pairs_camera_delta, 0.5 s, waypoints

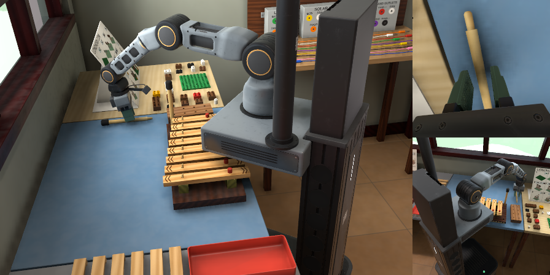R -301 -86 1673, 22 82 52, 15 50 -85, 30. Base. Camera 805, -5 -86 -52

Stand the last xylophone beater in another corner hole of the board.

position x=+1 y=+12 z=+8 rotation rx=+0.1 ry=-0.1 rz=+0.1 grip=-30 | base forward=-1 left=+0 turn_left=+0.0
